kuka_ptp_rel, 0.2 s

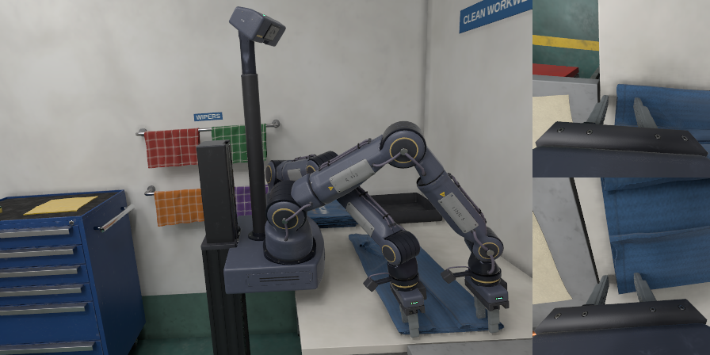R joints 10 54 -13 83 -6 30 -13, 552 -327 824, 14 5 -99, 1 100 6, 45. L joints -69 96 -20 43 4 59 64, 355 -329 824, 15 5 -99, 0 100 5, 45. Torso joints 575. Base. Camera 31 -1139 1420, -2 98 -22, 100 1 -7

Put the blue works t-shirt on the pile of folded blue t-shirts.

R: PTP_REL {A1 0.14, A2 0.14, A3 0.04, A4 -0.11, A5 0.00, A6 -0.06, A7 -0.09}
L: PTP_REL {A1 0.04, A2 0.11, A3 0.00, A4 -0.05, A5 0.00, A6 -0.07, A7 0.00}
